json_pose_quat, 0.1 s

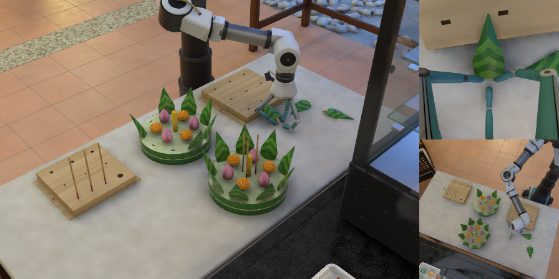R 646 -170 -20, 0 0 -100, 60 80 0, 23, tips 0 -18 167, 15 9 167, -15 9 167. Base. Camera 1557 -1275 1056, -59 51 -62, 66 75 -1
{"arm": {"position": [0.646, -0.170, -0.020], "rotation": [0.000, 0.316, 0.949, 0.001], "gripper": 0.023, "thumb": [0.000, -0.018, 0.167], "index": [0.015, 0.009, 0.167], "middle": [-0.015, 0.009, 0.167]}, "base": [0.000, 0.000, 0.000]}

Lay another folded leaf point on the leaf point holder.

{"arm": {"position": [0.646, -0.170, -0.021], "gripper": 0.015, "thumb": [0.000, -0.013, 0.167], "index": [0.011, 0.006, 0.167], "middle": [-0.011, 0.006, 0.167]}}
